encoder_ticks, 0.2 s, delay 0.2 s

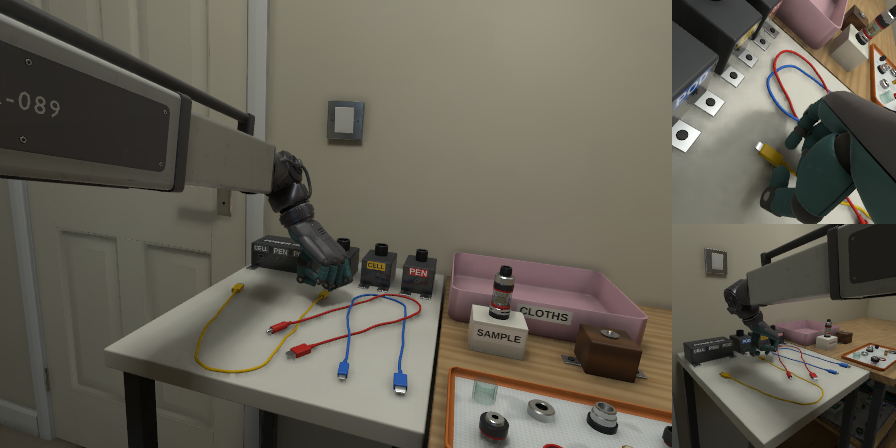R joints 5 80 200 -30 -84 99, 715 -147 13, 2 11 -99, -17 -98 -11, 6, tips 17 29 103, 18 66 104, 6 36 85, -8 31 77, -18 32 69. Torso joints 707. Base. Camera 36 -300 302, 96 18 -22, 20 -98 6
2105,2955,200,1701,1095,3176,6,17,29,103,18,66,104,6,36,85,-8,31,77,-18,32,69,707,0,0,2048

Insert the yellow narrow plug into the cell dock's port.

2106,2932,207,1700,1116,3188,9,17,28,104,17,67,105,6,36,87,-8,31,78,-18,33,71,707,0,0,2048
